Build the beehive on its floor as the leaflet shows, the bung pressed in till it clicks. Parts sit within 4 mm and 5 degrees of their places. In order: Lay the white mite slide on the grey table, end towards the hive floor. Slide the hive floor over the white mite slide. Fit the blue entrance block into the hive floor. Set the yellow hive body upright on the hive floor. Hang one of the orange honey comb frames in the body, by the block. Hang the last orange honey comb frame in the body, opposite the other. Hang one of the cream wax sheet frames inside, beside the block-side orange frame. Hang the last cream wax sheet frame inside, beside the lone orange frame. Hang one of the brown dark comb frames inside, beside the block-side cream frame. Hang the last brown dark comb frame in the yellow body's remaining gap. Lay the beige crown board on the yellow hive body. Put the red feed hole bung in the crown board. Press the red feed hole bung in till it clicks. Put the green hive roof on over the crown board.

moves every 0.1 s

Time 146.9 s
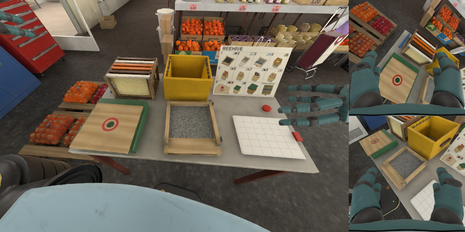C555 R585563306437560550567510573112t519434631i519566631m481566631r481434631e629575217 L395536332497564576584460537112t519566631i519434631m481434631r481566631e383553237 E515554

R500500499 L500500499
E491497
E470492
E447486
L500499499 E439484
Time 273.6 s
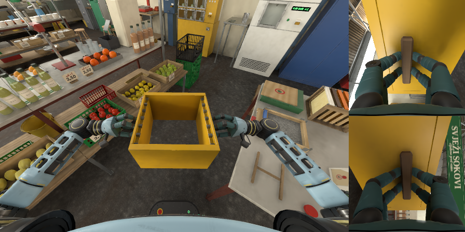C551 R543602322400500506500400501012t519485630i519514630m481514630r481485630e616600245 L466602321600500508500600498013t518514630i519486630m481485630r481514630e395600242 E500550

B535516456
B540518450
B545519444
B549520438
B553522434
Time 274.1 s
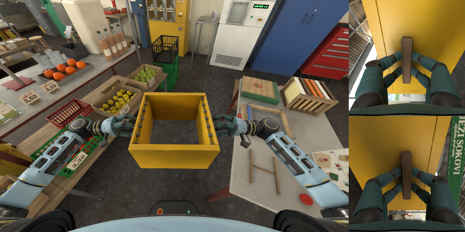C551 R543602322400500506500400501012t519485630i519514630m481514630r481485630e617600245 L466602321600500508500600498013t518514630i519486630m481485630r481514630e396600236 E500550

B556524430
B558524427
B560525425
B562525423
B564526421
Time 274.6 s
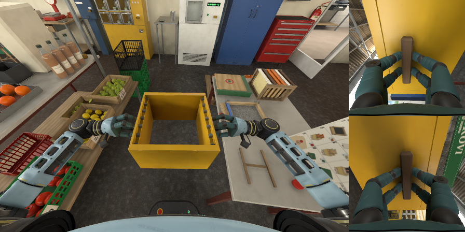C551 R543602322400500506500400501012t519485630i519514630m481514630r481485630e618600244 L466602321600500508500600498013t518514630i519486630m481485630r481514630e396600235 E500550

B564526420
B563526421
B562525422
B561525424
B559524427
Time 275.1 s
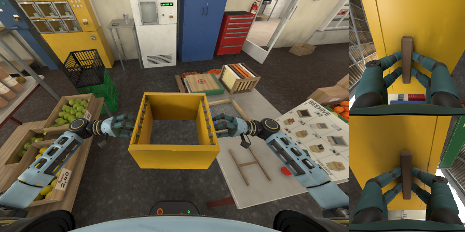C551 R543602322400500506500400501012t519485630i519514630m481514630r481485630e618600243 L466602321600500508500600498013t518514630i519486630m481485630r481514630e396600235 E500550

B557523430
B553522433
B549521437
B545520443
B541518449
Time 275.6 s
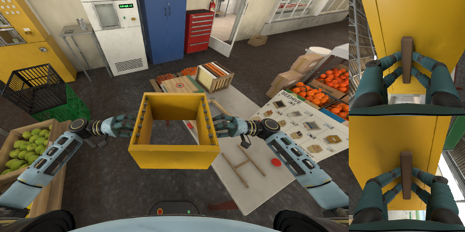C551 R543602321400500506500400501012t519485630i519514630m481514630r481485630e617599243 L466602320600500508500600498013t518514630i519486630m481485630r481514630e396599236 E500550

B536516455
B531514461
B526511468
B520509475
B513506482
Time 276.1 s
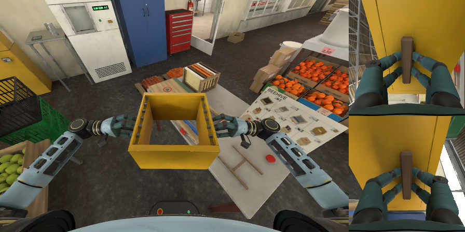C551 R543603321400500506500400502012t519485630i519514630m481514630r481485630e617599242 L466602320600500508500600498013t518514630i519486630m481485630r481514630e395599238 E500550

B507504490
B504502496
B505504493
B511507485
B519512475
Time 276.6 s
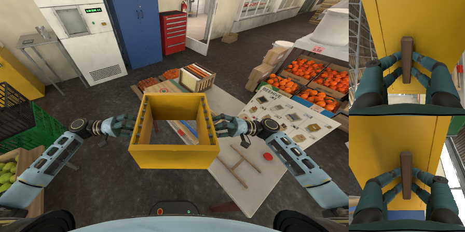C551 R543602322400500506500400501012t519485630i519514630m481514630r481485630e616600246 L466602321600500508500600499013t518514630i519486630m481485630r481514630e395600241 E500550

B527517466
B534521458
B539524451
B544526444
B549528437
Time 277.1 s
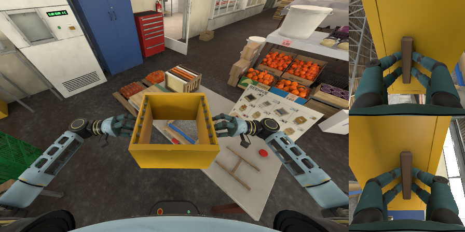C551 R543602322400500506500400501012t519485630i519514630m481514630r481485630e616600244 L466602321600500508500600498013t518514630i519486630m481485630r481514630e395600242 E500550

B554531432
B557533428
B559534426
B560534424
B561534423
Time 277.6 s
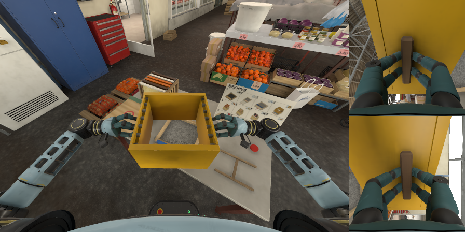C551 R543602322400500506500400502012t519485630i519514630m481514630r481485630e617600244 L466603321600500508500600498013t518514630i519486630m481485630r481514630e396600241 E500550

B561534423
B559534425
B557533428
B554531432
B550529437
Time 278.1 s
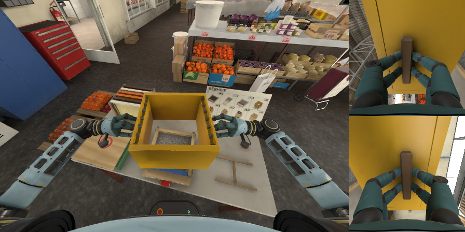C551 R543602321400500506500400502012t519485630i519514630m481514630r481485630e617599243 L466603321600500508500600498013t518514630i519486630m481485630r481514630e395600241 E500550

B545527443
B540524449
B534520456
B527517464
B520513473
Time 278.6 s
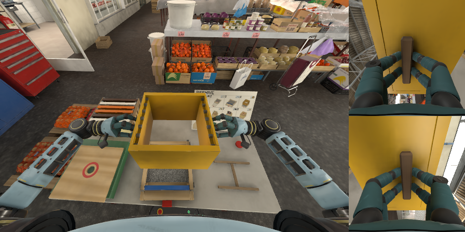C551 R543603321400500506500400502012t519485630i519514630m481514630r481485630e617599242 L466603320600500508500600498013t518514630i519486630m481485630r481514630e396599237 E500550

B514509483
Rt499533481r500548450 B507504492
hold
hold
hold
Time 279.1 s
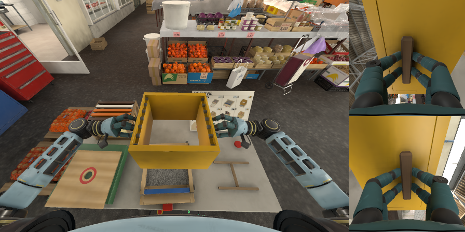C551 R543602321400500506500400501013t518485630i519514630m481514630r481485630e616599244 L466602320600500508500600499013t518514630i519486630m481485630r481514630e394599241 E500550

hold
hold
Lt500468482m500548461r500453446
hold
hold
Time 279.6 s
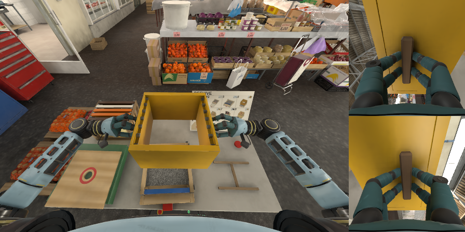C551 R543602322400500506500400502013t518485630i519514630m481514630r481485630e616599243 L466602321600500508500600498013t518514630i519486630m481485631r481514630e395600241 E500550

R498506494 L498506493
R495515491500499500500 L495515489
R491527487 L491527484
R488535483500498500500 L488535480500499500500
R487540481 L487541477500498500500
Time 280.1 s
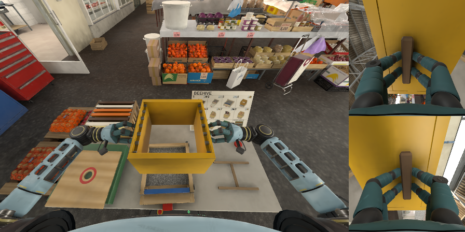C551 R540611318400500504500400502013t518485630i519513630m481514630r481485630e614602242 L463611316600500508500600498013t518515630i519486630m481485631r481514630e395601237 E500550

R486542479e489511492 L487544475e504505480
R486543479500498499500 L486545475500498500500e505505482
R486544479 L487545475e506505484
R487543480 L487544476501498500500e507506487
R488542481500498500500 L488543477e508507490
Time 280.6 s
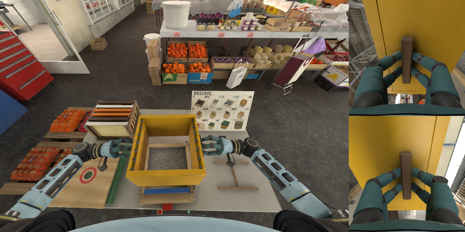C551 R535630311400500503500400502013t518485630i519513630m481514630r481485630e610607238 L458630307599500511501600499013t518515630i519486630m481485631r481514630e398603230 E500550

R490540484 L490541481e509508494
R493537488 L493537485500499500500e510509499
R496532492t501533480i500455462 L496532490e510509503
R498526496 L498526495e509509506
R499516497 L500516497e506506505
